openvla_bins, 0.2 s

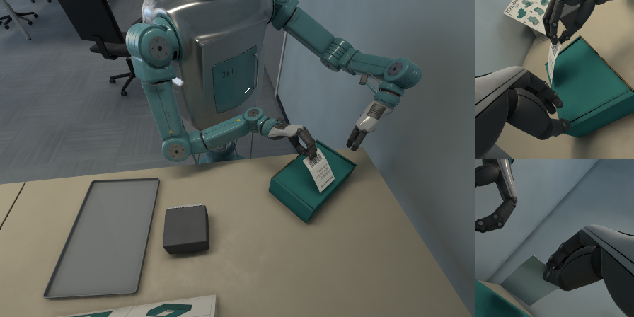R 218 -10 659, 59 81 -5, 31 -28 -91, 0, tips 16 42 124, 21 53 124, 5 54 124. L 374 -54 712, 0 62 79, 62 -62 49, 20, tips 15 -29 125, 21 -65 125, 4 -65 125. Base. Camera 1464, 0 -62 -78

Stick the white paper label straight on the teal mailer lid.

133 125 131 128 128 128 0 128 128 128 128 128 128 128 128 128 128 128 128 128 128 128 56 128 128 128 128 128 128 128 128 128 128 128 128
